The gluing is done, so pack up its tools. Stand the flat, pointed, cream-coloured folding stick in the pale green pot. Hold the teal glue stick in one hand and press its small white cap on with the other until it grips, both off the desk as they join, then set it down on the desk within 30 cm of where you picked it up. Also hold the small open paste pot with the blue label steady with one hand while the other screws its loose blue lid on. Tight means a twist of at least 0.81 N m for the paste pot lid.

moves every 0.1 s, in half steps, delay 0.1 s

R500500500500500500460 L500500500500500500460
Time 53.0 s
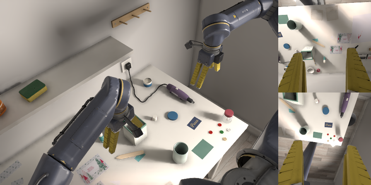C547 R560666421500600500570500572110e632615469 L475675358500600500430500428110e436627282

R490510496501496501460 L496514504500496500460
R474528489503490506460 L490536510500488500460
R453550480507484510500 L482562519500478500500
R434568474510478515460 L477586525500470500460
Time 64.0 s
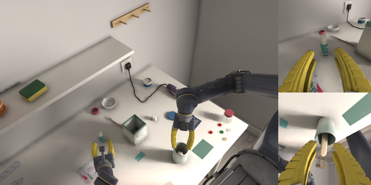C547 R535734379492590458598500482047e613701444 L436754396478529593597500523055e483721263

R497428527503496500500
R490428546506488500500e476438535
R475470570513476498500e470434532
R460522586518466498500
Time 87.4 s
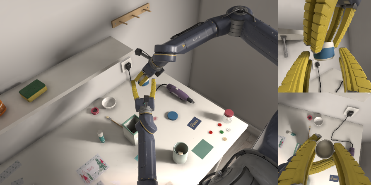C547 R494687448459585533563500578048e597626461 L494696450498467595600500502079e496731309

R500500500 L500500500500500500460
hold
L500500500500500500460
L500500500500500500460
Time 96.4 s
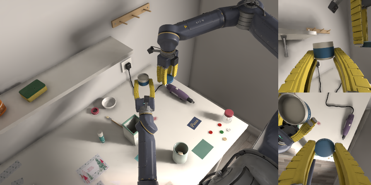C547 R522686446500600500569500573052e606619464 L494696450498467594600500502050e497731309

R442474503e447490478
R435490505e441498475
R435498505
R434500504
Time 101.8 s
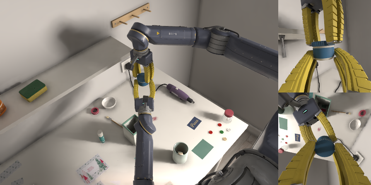C547 R494686448501600499424501565052e578642451 L494696450501467594600499498052e492728308

L499500499500492503490
L500500500499492501490
L500500500500494500490
L499500501500496500490
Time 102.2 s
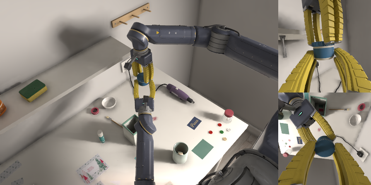C547 R494686448501600499430501572052e578640451 L494696449500468595600500499051e493729308

L499500501500496500490
L500500503
hold
hold
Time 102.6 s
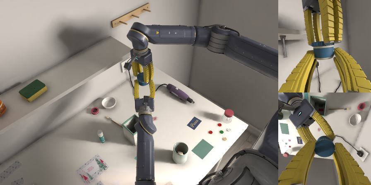C547 R494686448501600500430501572052e578640451 L494696449500468595600500500050e494729308

R501502499499494501527 L500500503500496500500
R500502497499486501500
L499500504500498500490
R500500497500496500500
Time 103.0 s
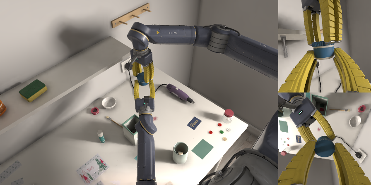C547 R494686448501600500426501567052e578640451 L494696449499467595600501501050e495730308

R500500497501492501500
R500498500504486501500
R500500500506476500500
R500500500508468500500
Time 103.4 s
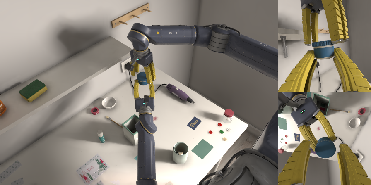C547 R494686448501600502421499562079e579640451 L494696450499467595600500501049e495730309

R501498501510458501500
R501498501514450502500
R500498500517440502500
R499498499518434501500
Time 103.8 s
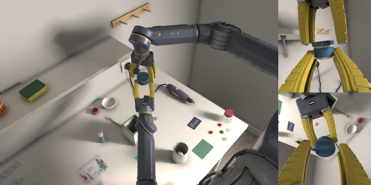C547 R494685448498599511405495532079e580637452 L494696450499467595600500501049e495730309

R500500500518428501500
R500502500520426502500
R500502500520428502500
R499500499518432501500e525500515
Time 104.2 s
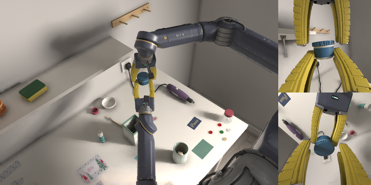C547 R494686448488597522403493479079e584633455 L494696450499467595600500501049e495730309

R500502500516440501500
R500502500513448501500
R500502500513458501500
R500502497510466501500
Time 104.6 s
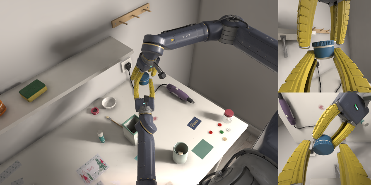C547 R494686448477594525420497440079e589633458 L494696450499467595600500501049e495730309

R501502499506474500500
R500502500503484500500
R500500500501492501500
hold
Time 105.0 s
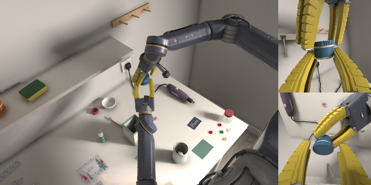C547 R494686448473593526431500427079e592633459 L494696450499467595600500501049e495730309

hold
hold
R499502504
R500502508500500500467
R499502507
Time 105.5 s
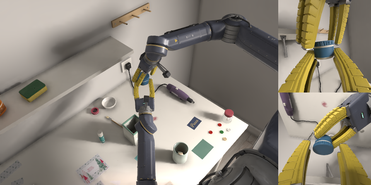C547 R494686448472593525432500427079e592633460 L494696450499467595600500501049e495730309

R500500503
hold
hold
hold
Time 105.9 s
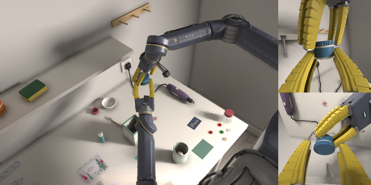C547 R494686449472593525432500427074e592633460 L494696450499467595600500501049e495730309

hold
hold
hold
hold
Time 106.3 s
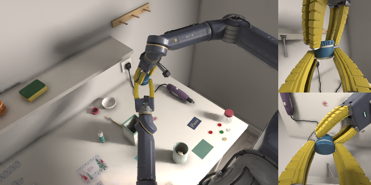C547 R494686449472593526432500427053e593633460 L494696450499468595600500501049e495730309

R500502500500500500492 L501498499500498500530
hold
hold
hold
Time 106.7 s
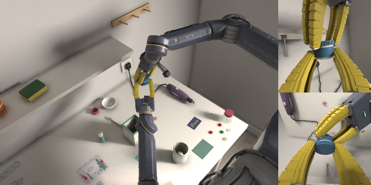C547 R494686449472593525432500427053e593633460 L494696449498468595600499502050e497731309

hold
R500498500500500500504
hold
hold
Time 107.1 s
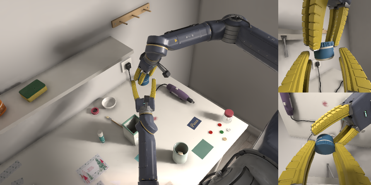C547 R494687449472593525432500427052e593634460 L494696449498468595600500502080e497731309

L500500492
L501500473
R503500511 L501498449
R512504531 L500494426
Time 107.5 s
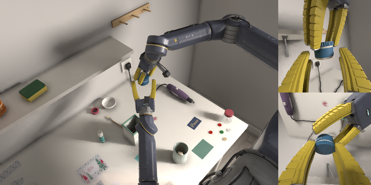C547 R494687449472593525432500427052e593634460 L494696447498468595600500502080e498732306

R530526542 L502486419
R551558534 L503474423
R559584531 L502468436
R554596537 L501470455
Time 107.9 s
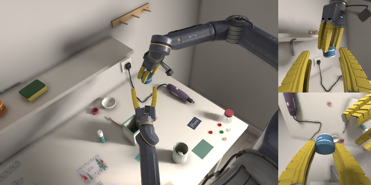C547 R500692456472593525432500427052e600638463 L494693431498468595600500502080e503736292

R538598553 L499480475
R525596567 L500490489
R517592576501500501500
R514592579
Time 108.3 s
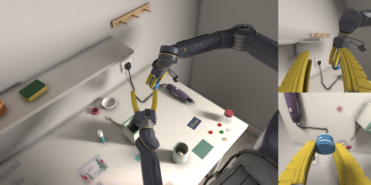C547 R508713467472593525432500427052e610651465 L494689424498468595600500502080e507737288

R511590582
R503588585
R493582589
R480574594502500504500
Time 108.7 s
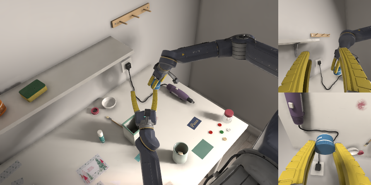C547 R510732484472593525432499427052e612662463 L494689425498468595600500502080e506737288

R473560590
R470550582
R471542572
R479544546
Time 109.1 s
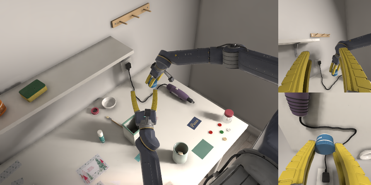C547 R506746503471592525432498426052e601670457 L494689425498468595600500502080e507737288

R489544523
R495536506
R496522502
R497508500
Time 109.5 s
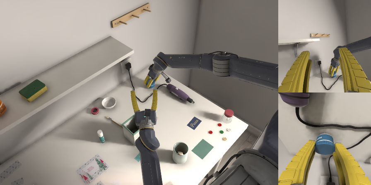C547 R504756509471592525432499427052e590675449 L494689425498468595600500502080e506737288

hold
hold
R500502500500500500529
hold
hold
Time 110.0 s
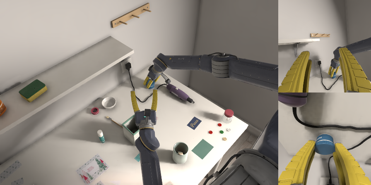C547 R503757509470592526432499427053e589676449 L494689424498468595600500502080e506737288

hold
hold
hold
hold
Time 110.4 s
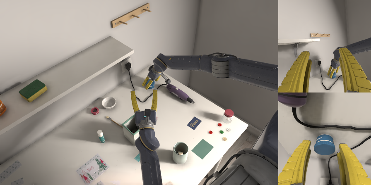C547 R503757509470592526432499427081e589676448 L494689424498468595600500502080e506737288

hold
R503490497
R507474493
R517454485
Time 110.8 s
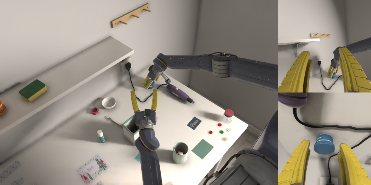C547 R504756509470592526432499427081e590675449 L494689425498468595600500502080e506737288

R523438475
R531434466
R536438462
R533448465
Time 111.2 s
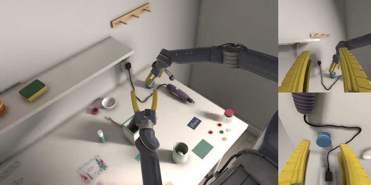C547 R509743503470592527432499427081e604669458 L494689424498468595600500502080e506737288

R525462471
R514476483
R505490491
hold
